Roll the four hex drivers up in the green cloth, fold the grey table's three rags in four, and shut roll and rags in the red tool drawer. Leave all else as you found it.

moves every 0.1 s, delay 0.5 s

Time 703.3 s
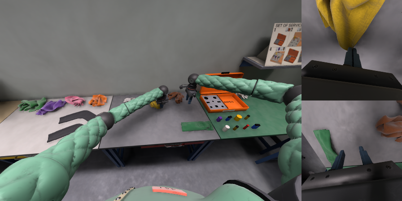C544 R583656415500599487494513599044e659565328 L525683417500600500598500522002e424626338 E495544

R487500516503502500497 L489499479499514500500
R487501516503502500500 L488498480500514500500
R485501515503502500500 L488499479500514500500
R484502514503502500500 L488499480500513500500
R484501513503502500500 L488499481499512500500
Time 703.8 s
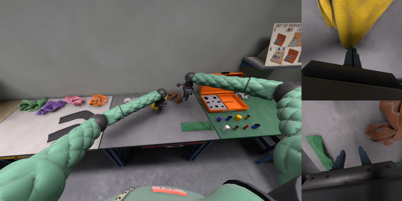C544 R578657425500600493495507600041e654566334 L521682407501600501600499498002e414627335 E495544

R486501511503502500500 L489498484500510500500
R490501507 L492498488500507500500
R493500504 L495498492500505500500
R496499501501500500500 L497499496
hold
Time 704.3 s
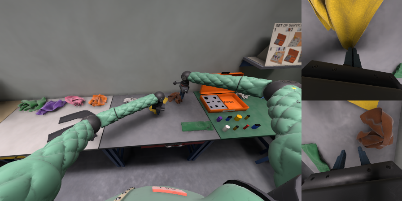C544 R572659433500600498499502600038e647568339 L515682397501600501597500474002e405627332 E495544

hold
L499498499
hold
hold
R497498499500499500500 L498498498500501500500
